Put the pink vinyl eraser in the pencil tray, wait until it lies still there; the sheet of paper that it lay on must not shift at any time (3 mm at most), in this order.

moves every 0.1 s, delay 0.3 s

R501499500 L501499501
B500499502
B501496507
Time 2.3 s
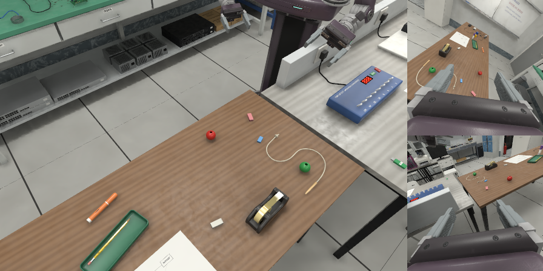C549 R543669558530532410405503469094e493590610 L597638459427533440432471567094e640556522

R500500501 B502491513
B502487520
L498499501 B503483527
B504479534
B505475540
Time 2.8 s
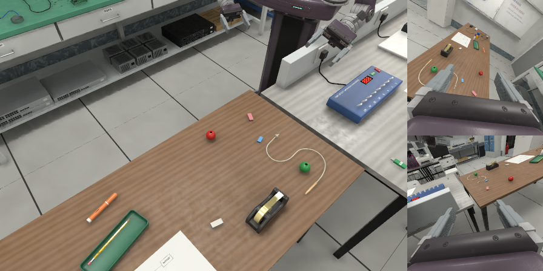C549 R542669557532533411406503467094e491590608 L599638460429533438430471565094e640556523

B506471546
B507467552
B508464557
B509462562
B510459567
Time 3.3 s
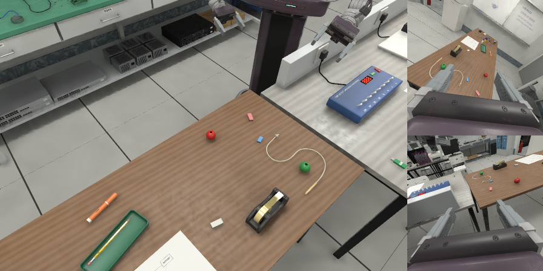C549 R536669553545533417412503453094e479590597 L606638465439533428421471554094e638556533

B511456571
B511454574
B511452577
B512450580
B513449582
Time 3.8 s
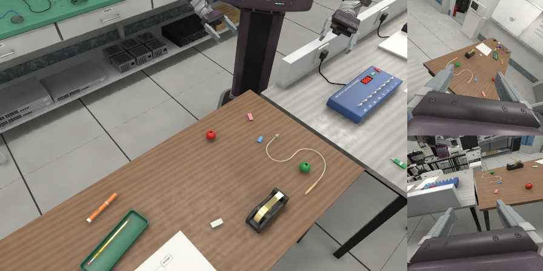C549 R527669543564532431426503433094e462590572 L618638475458533415410471533094e632556548

B513448583
B513448584
B513448584
B513448584
B513448583
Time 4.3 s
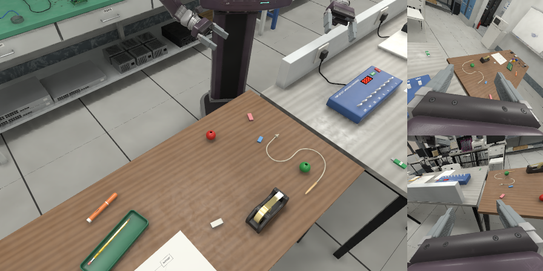C549 R520669528582532453450503413094e449590537 L627638491486533407404471504094e619556565

B512449582
B512451580
B512452578
B511454574
B510456571
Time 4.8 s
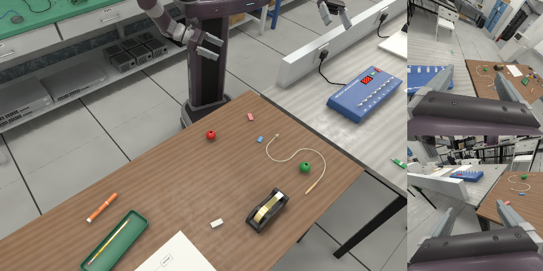C549 R518669512593532481480503402094e448590498 L631638510516533407408471474094e600556578

B510459567
B509461562
B508464557
B507468552
B506471546
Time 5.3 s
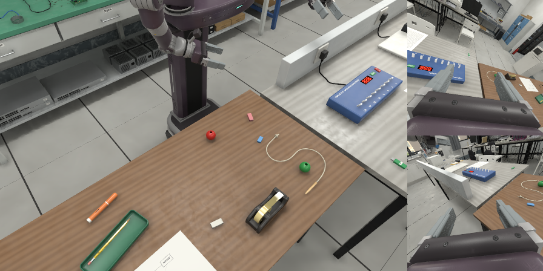C549 R521669498594532507507503400094e458590465 L630637526540533415418471450094e582556584

L501500502 B505475540
B504479534
B504483527
B503487521
B502491514
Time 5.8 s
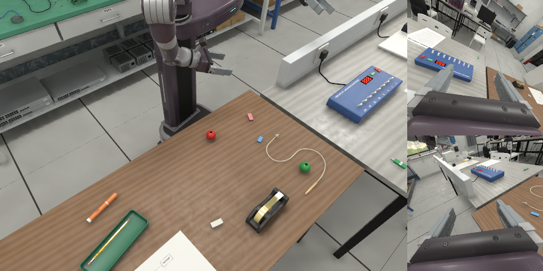C549 R525669489592532524524503403094e469590445 L627638537555533423428471436094e568556584

B500495507
hold
hold
hold
hold
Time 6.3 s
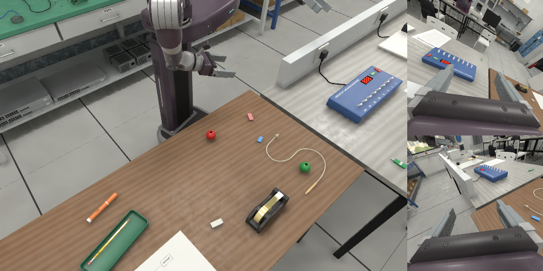C549 R526669487590532529530503405094e474590438 L626638540559533426432471432094e563556584

hold
hold
hold
R500500500
R503505496499501502500
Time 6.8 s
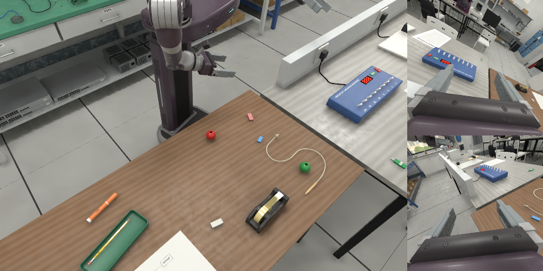C549 R526669487590532529530503405094e474590438 L626638540559533426432471433094e563556584

R506512491499501504493
R512522483498502507500
R517531475497504509493
R520536471496505511500
R522539470495505513493
R523539472495505513500
